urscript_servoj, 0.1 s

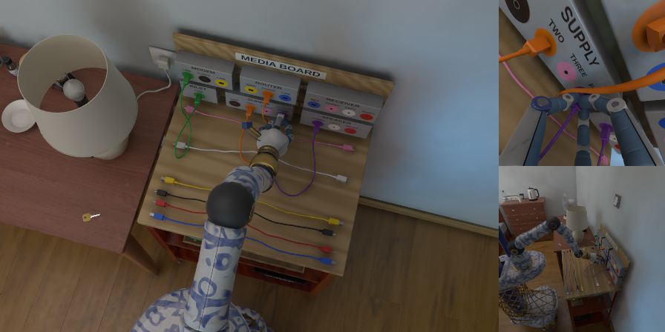R joints 6 56 -5 101 -2 -40 66, 732 -114 846, 88 -14 -45, 8 -90 43, 4, tips 0 -13 146, 2 2 141, -11 10 146. Torso joints 523. Base. Camera 92 -105 2248, 33 4 -94, 12 -99 0
servoj([0.1044, 0.9709, -0.0853, 1.7704, -0.0400, -0.6977, 1.1598])
rq_move(248)
set_thumb([0.000, -0.013, 0.146])
set_index([0.002, 0.002, 0.141])
set_middle([-0.011, 0.010, 0.146])
set_torso([0.523])
set_base([0.000, 0.000, 0.0000])

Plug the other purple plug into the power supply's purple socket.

servoj([0.1052, 0.9671, -0.0848, 1.7759, -0.0408, -0.7001, 1.1593])
rq_move(225)
set_thumb([0.000, -0.020, 0.147])
set_index([0.016, 0.010, 0.147])
set_middle([-0.017, 0.010, 0.147])
